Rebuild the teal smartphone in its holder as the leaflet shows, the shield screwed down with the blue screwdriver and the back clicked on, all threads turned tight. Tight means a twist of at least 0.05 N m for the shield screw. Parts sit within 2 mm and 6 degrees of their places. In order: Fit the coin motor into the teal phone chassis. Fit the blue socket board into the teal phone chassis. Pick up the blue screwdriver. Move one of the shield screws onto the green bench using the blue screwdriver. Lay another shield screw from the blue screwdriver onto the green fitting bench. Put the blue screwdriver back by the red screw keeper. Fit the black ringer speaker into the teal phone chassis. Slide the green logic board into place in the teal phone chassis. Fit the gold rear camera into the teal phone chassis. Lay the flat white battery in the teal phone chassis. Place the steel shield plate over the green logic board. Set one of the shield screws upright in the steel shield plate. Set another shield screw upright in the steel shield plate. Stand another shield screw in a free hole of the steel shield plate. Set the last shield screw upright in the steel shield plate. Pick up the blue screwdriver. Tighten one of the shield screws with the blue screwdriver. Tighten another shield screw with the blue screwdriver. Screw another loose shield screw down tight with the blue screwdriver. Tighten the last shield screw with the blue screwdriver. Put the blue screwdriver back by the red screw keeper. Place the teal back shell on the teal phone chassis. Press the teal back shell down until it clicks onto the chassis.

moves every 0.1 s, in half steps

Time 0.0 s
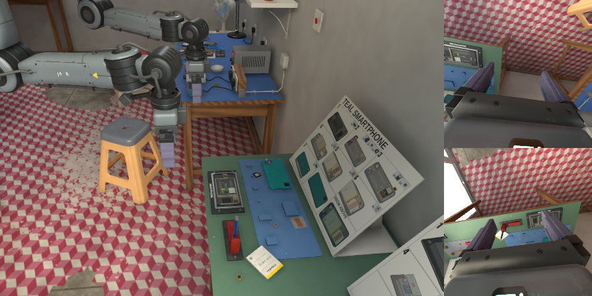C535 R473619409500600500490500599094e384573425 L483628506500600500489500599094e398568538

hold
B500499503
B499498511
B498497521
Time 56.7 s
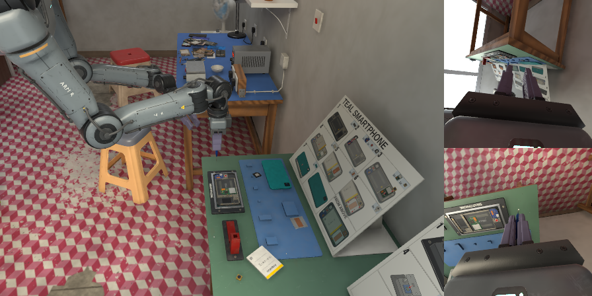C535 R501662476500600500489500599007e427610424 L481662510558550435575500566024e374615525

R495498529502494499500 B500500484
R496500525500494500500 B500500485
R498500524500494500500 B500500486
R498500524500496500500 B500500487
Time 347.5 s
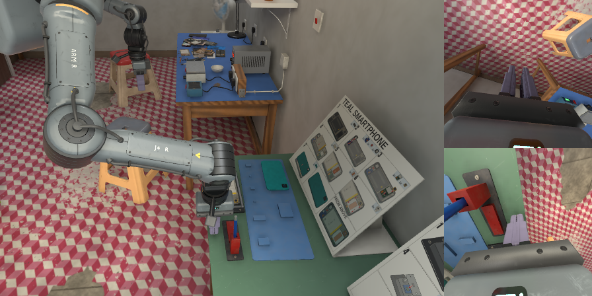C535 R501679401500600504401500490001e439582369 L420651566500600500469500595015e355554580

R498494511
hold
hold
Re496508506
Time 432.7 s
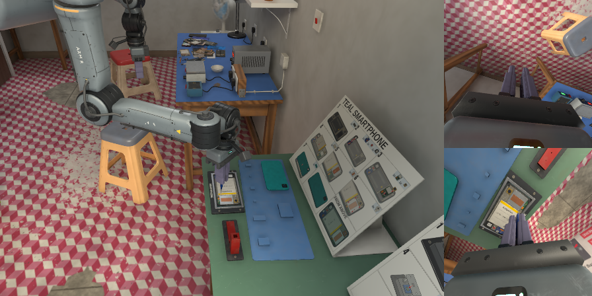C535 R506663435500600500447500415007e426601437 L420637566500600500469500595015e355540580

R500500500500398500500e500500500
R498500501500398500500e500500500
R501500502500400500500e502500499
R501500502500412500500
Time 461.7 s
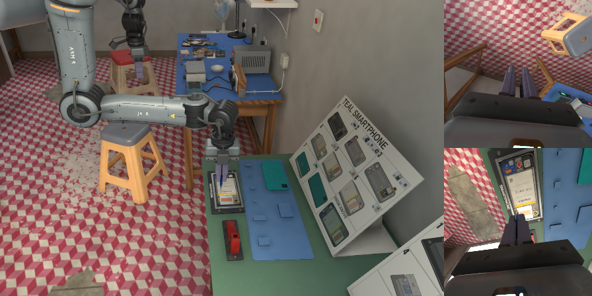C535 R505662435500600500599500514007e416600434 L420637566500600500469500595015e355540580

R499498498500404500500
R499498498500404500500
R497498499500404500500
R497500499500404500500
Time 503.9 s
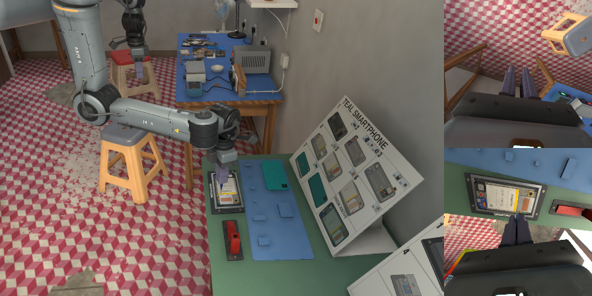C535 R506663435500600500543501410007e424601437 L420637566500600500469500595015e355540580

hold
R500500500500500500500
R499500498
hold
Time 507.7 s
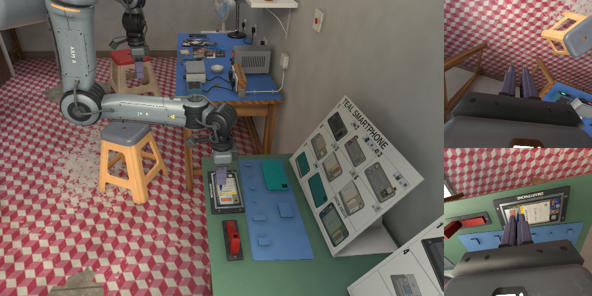C535 R505664435502600500489500599007e416600435 L421637566500600500469500595015e355540580

R494506502
R497500503
R497496503
R498494501501498502500
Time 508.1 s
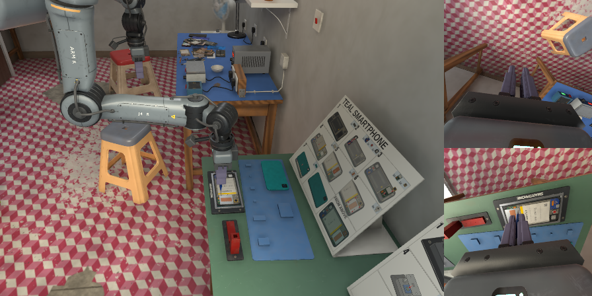C535 R505664435500600500490500599007e416600434 L420637566500600500469500595015e355540580

R500496500501488502500
R502498499500476500500
R502500499500460500500
R500500500500446500500
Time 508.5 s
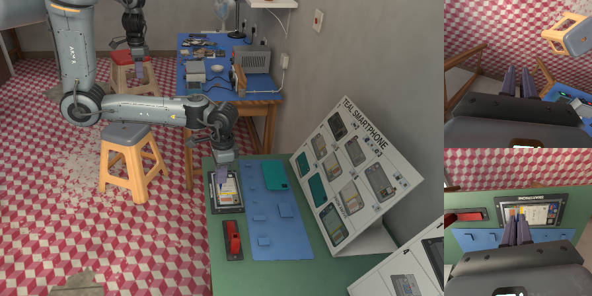C535 R505663435500600500471500596007e416600434 L420637566500600500469500595015e355540580

R500500500500430500500
R499500498500418500500
R499500498500408500500
R502500499502400499500
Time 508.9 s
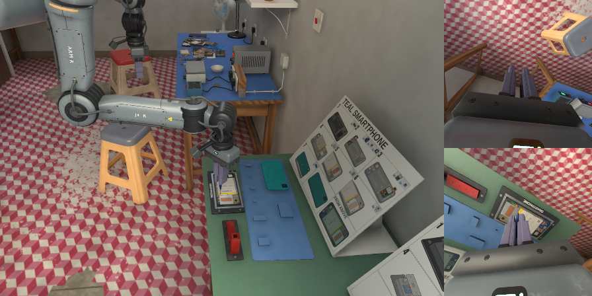C535 R505663434500600500421500561007e415600435 L420637566500600500469500595015e355540580

R503500501502394499500
R501500502500394500500
R502500499500394500500
R501500497500394500500
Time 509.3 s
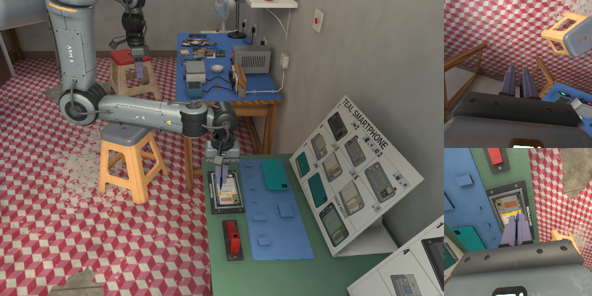C535 R505663435500600500401500484007e416600436 L420637566500600500469500595015e355540580

R503500501500394500500
R501502502502396499500
R501500502502394499500
R501500502500394500500
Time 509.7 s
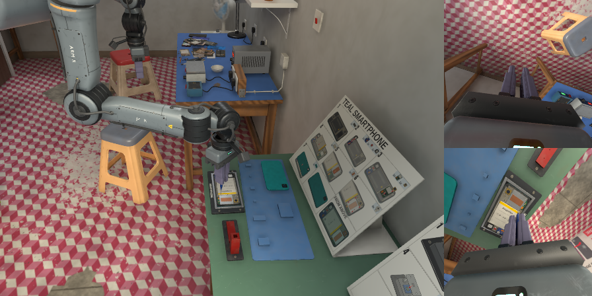C535 R506663435500600500444500417007e419600437 L420637566500600500469500595015e355540580

R500500500500394500500e515502499
R500500500500398500500
R499500504500412500500
R501500502500428500500
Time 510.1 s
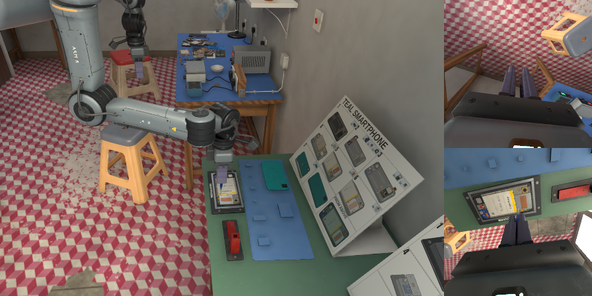C535 R506663435500600500517500401007e422601436 L420637566500600500469500595015e355540580

R502500499501448502500
R500500500501468502500
R501500502500484500500
hold
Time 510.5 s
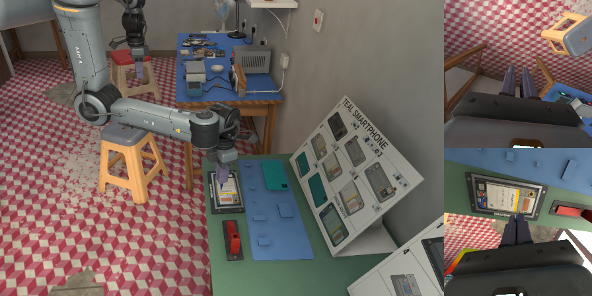C535 R506663435500600500544500410007e425601436 L420637566500600500469500595015e355540580

hold
R500500500
hold
R500502500
R500504500
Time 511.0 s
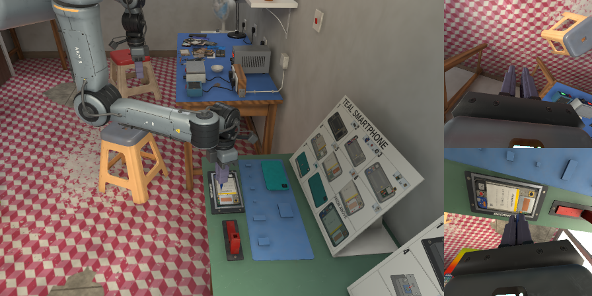C535 R506663435500600500544500410007e425601436 L420637566500600500469500595015e355540580

hold
R500502500
hold
R500502500
R498504501
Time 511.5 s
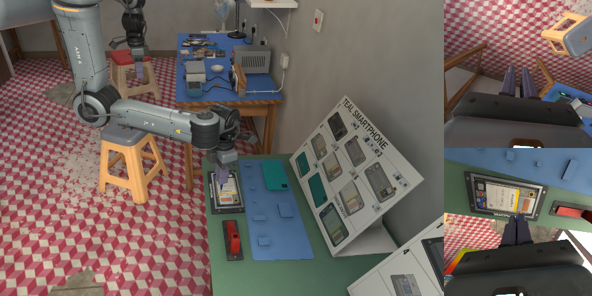C535 R506664435500600500544500410007e425601435 L420637566500600500469500595015e355540580

R496508499500502500500
R494510500500512500500
R492512501500524500500
R492512501500540500500
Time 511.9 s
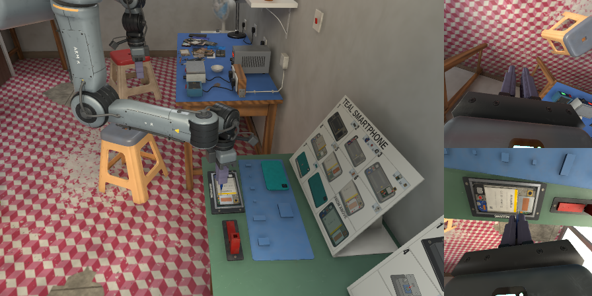C535 R506664435500600500532499405007e423601434 L421637566500600500469500595015e355540580

R493512498501556502500
R493512498501570502500
R494512500501584502500
R491512499500596500500
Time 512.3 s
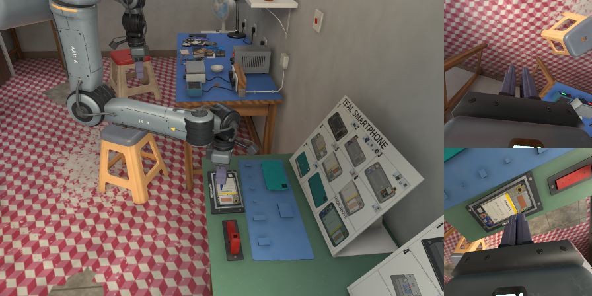C535 R506664435500600500476500403007e421600436 L420637566500600500469500595015e355540580

R491512499500604500500
R491512499501608502500
R492512501501610502500
R492514501501610502500
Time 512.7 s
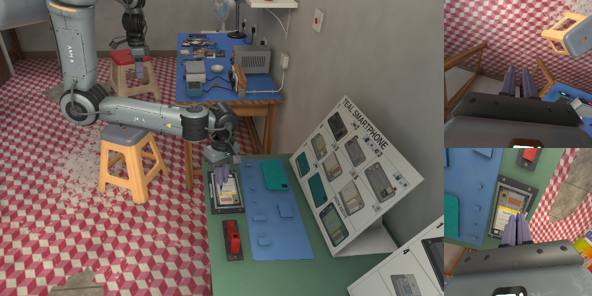C535 R505664435501600500413501451007e416600435 L420637566500600500469500595015e355540580

R491514499501608502500
R492514501501608502500
R492514501501610502500
R490514501501610502500
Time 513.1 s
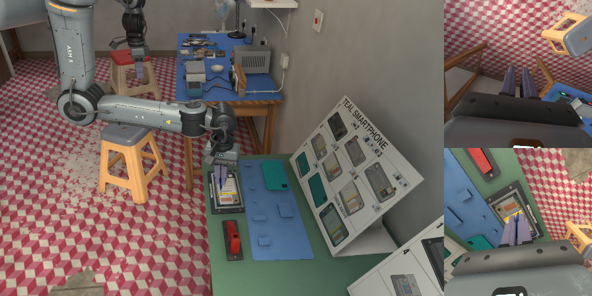C535 R505664435501600500405501530007e415600435 L420637566500600500469500595015e355540580

R490514501501610502500
R492514501501608502500
R492514503501606502500
R492514503501594502500
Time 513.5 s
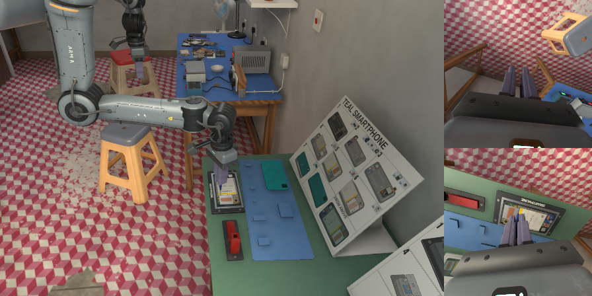C535 R505664435501600500454501589007e415600435 L420637566500600500469500595015e355540580

R492514503501576502500
R492514501501554502500
R492514501501534502500
R492514501501518502500
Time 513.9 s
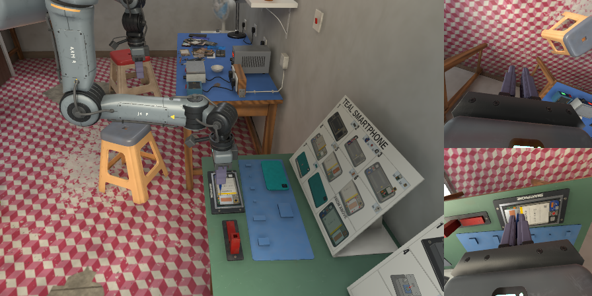C535 R505664435501600500488500599007e416600435 L421637566500600500469500595015e355540580

R492514501501508502500
hold
hold
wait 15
R496506501
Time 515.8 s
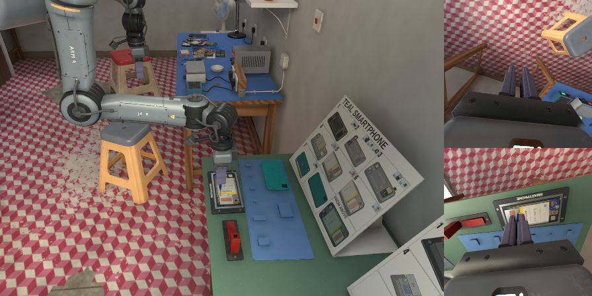C535 R505664435501600500489500599007e416600435 L421637566500600500469500595015e355540580

R500502500
R502498499
R502496499500498500500
R500494500500488500500
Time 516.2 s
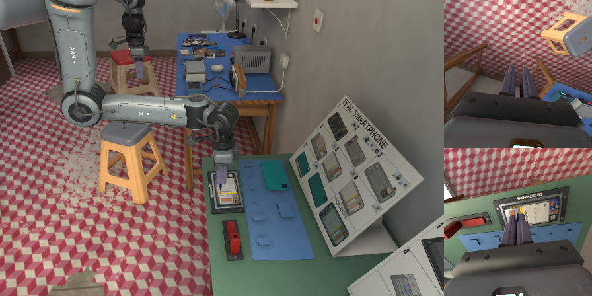C535 R505664435500600500489500599007e417600434 L420637566500600500469500595015e355540580

R500496500500476500500
R502498499500460500500
R503498497500446500500
R504498494500430500500
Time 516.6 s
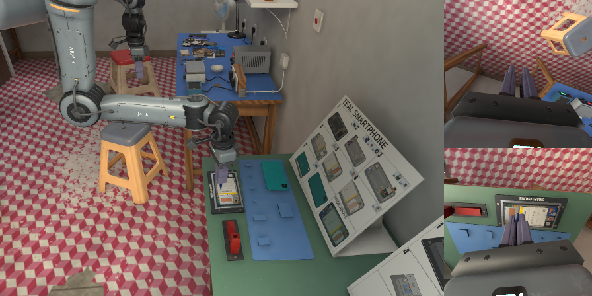C535 R505663435500600500461500592007e416600434 L420637566500600500469500595015e355540580

R506498494500418500500
R510498492502410499500
R511498490502406499500
R513498489500402500500
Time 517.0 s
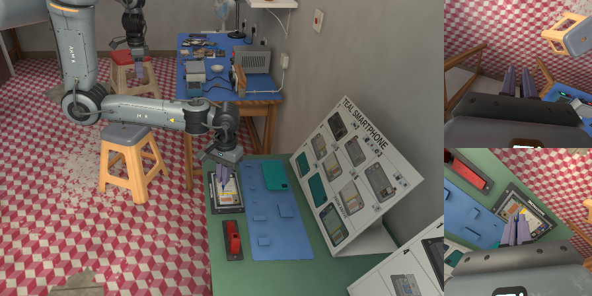C535 R507662433500600500411500546007e417600436 L420637566500600500469500595015e355540580

R515498488500402500500
R515498488500402500500
R514498487500402500500
R513498487500402500500
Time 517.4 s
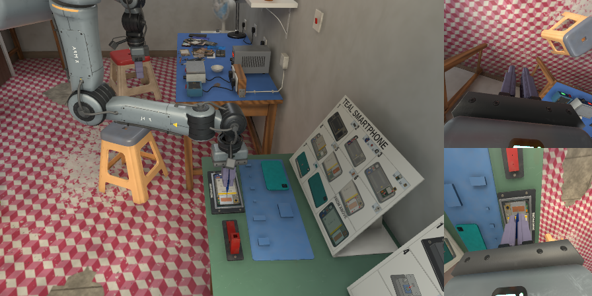C535 R511662430500600500404500472007e422600437 L420637566500600500469500595015e355540580

R513500489500402500500
R514500491500402500500
R512500492502402499500
R510500492502402499500e519500500
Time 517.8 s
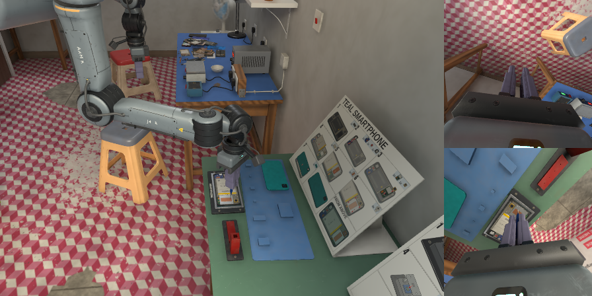C535 R513662428500600500450500414007e428601437 L420637566500600500469500595015e355540580

R507502496500402500500e518500498
R504502499500402500500
R502500499500404500500
R500502500500416500500
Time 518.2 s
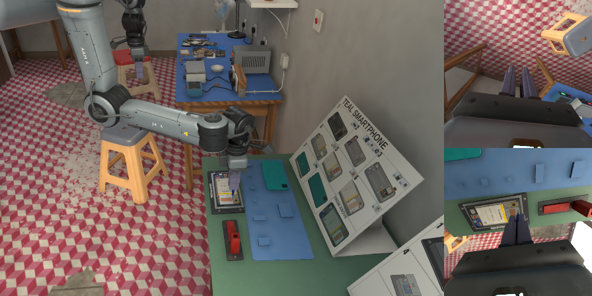C535 R514662427500600500522500403007e432601436 L420637566500600500469500595015e355540580

R500502500500430500500
R500502500501448502500
R500502500501468502500
R500502500500484500500
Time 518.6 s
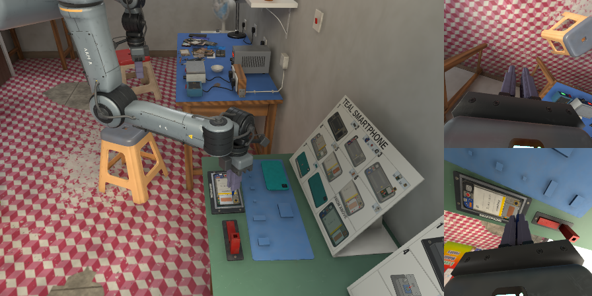C535 R514662427500600500560500420007e435600435 L420637566500600500469500595015e355540580

hold
hold
hold
R501502502
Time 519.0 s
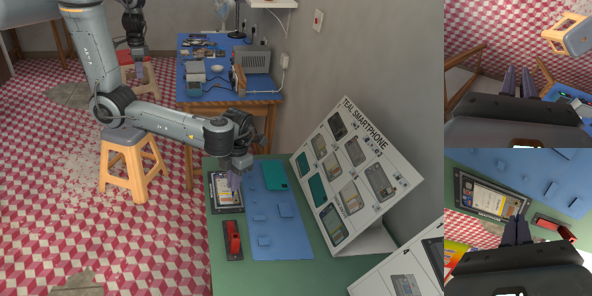C535 R514663427500600500562500421007e435600434 L420637566500600500469500595015e355540580

R501504502
R500504500
R500504500
hold
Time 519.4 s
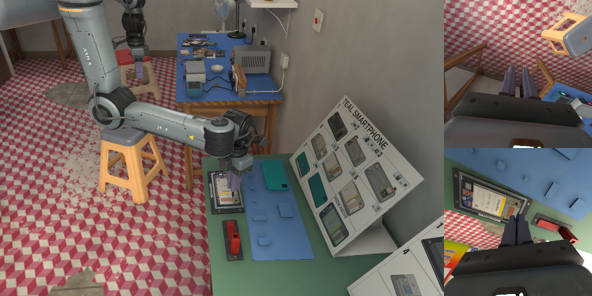C535 R514664427500600500562500421007e435600433 L420637566500600500469500595015e355540580

R500502500
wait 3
R498504501
R498504501500502500500
R496506501500512500500
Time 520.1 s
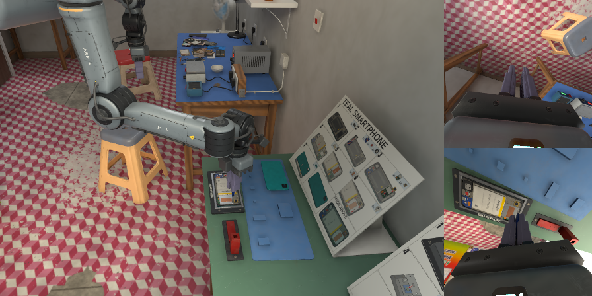C535 R514664427500600500560500420007e435600432 L420637566500600500469500595015e355540580

R496508499500524500500
R496508499500540500500e493500492
R496508499500556500500e492500494
R496508499500570500500
